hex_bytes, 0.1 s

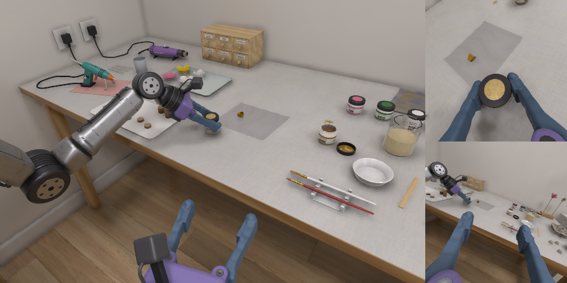R -11 326 255, 34 5 94, 94 -3 -34, 75. L -24 454 704, 75 64 15, 20 0 -98, 39. Camera 490, -3 60 80, 100 5 0

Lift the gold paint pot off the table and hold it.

80080080080080080040089C8867917B0803842FFF
